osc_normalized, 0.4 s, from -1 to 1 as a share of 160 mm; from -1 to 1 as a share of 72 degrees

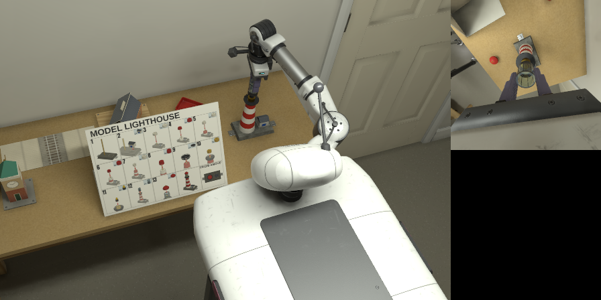R 768 -200 241, -1 0 -100, 98 -19 -1, 33. Base. Camera -363 426 1548, 55 -27 -79, -35 -94 7

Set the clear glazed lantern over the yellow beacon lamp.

[0.002, 0.002, -0.147, 0.000, 0.000, 0.000, 0.48, 0.000, 0.000, 0.000]
